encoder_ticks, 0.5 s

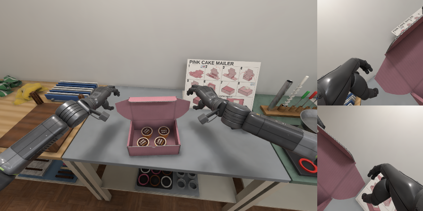R joints 62 56 -71 107 6 -31 70, 600 -190 963, 59 21 -78, 74 26 63, 51, tips 15 14 125, 24 80 125, 6 80 126, -10 40 66, -21 39 59. L joints 47 44 -47 99 27 -34 35, 627 179 951, 55 -21 -81, -76 28 -59, 52, tips 15 -13 125, 24 -80 125, 6 -80 126, -10 -40 66, -21 -39 60. Torso joints 283. Base. Head -3 39. Camera 102 -5 1381, 75 -4 -67, -5 -100 0
2755,2687,1237,3266,2121,1692,2845,51,15,14,125,24,80,125,6,80,126,-10,40,66,-21,39,59,2587,2551,1516,3177,2353,1659,2443,52,15,-13,125,24,-80,125,6,-80,126,-10,-40,66,-21,-39,60,283,0,0,2048,2015,2491

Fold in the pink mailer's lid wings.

2797,2656,1199,3198,2190,1711,2793,52,15,14,125,24,80,126,6,80,126,-10,40,66,-22,40,59,2586,2552,1517,3178,2353,1659,2444,52,15,-13,125,24,-80,126,6,-80,126,-11,-40,66,-21,-39,60,283,0,0,2048,2014,2490
